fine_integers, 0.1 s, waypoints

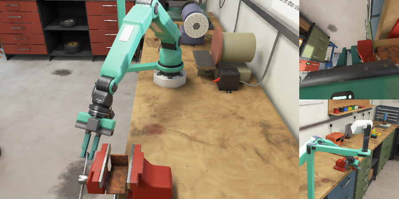R 547 -439 82, 48 -39 -79, 40 89 -19, 14. Camera 1157 -397 647, -82 20 -53, 24 97 0
54702,-43941,8172,4482,24839,-4178,1402

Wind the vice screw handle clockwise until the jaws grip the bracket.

62294,-46226,11951,4409,24679,-4030,0
